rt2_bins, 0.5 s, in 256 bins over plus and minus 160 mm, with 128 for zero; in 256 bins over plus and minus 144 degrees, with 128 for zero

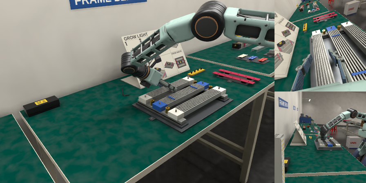R 650 11 858, 0 -78 -62, -100 -1 0, 69. Base. Camera -24 723 1302, 71 -56 -43, -63 -77 -5

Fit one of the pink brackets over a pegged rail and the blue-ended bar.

0 128 128 141 128 128 128 125 128 128 128
